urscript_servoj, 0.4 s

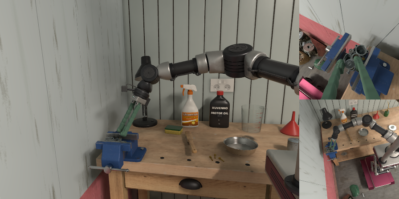R joints -35 75 69 65 -50 53 -45, 279 700 1035, -28 43 -86, 76 65 7, 25. Torso joints 309. Camera -536 391 1356, 95 22 -22, 22 -98 -3
servoj([-0.6052, 1.3063, 1.2122, 1.1338, -0.8768, 0.9171, -0.7782])
rq_move(188)
set_torso([0.309])

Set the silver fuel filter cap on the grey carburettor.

servoj([-0.6033, 1.3186, 1.2034, 1.1367, -0.8808, 0.9025, -0.7835])
rq_move(197)
